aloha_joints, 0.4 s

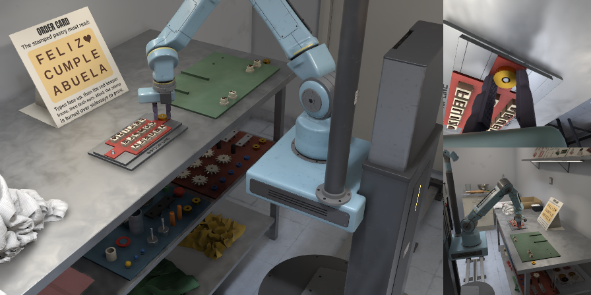R joints 14 42 45 114 -58 50 -86, 500 142 887, 1 0 -100, -75 -66 0, 25. Torso joints 503. Base. Camera -457 1304 1739, 46 -70 -55, -84 -54 -1
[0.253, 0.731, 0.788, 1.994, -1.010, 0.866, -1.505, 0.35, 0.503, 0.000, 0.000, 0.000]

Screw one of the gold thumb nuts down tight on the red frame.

[0.126, 0.677, 0.631, 1.985, -0.839, 0.811, -0.728, 0.22, 0.502, 0.000, 0.000, 0.000]
